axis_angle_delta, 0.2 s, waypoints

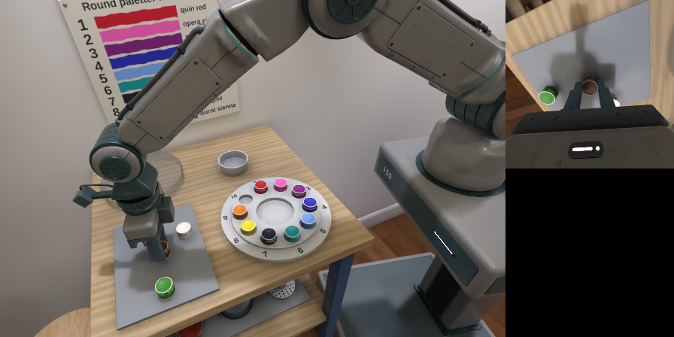R 683 35 853, 1 0 -100, 0 -100 0, 29. Base. Camera 531 412 1317, -8 -78 -63, -99 15 -6

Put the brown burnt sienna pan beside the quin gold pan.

position: -0.1 -0.1 1.8; rotation: -0.03 0.06 1.00 0.3; gripper: 2.6
base: 0.0 0.0 0.0
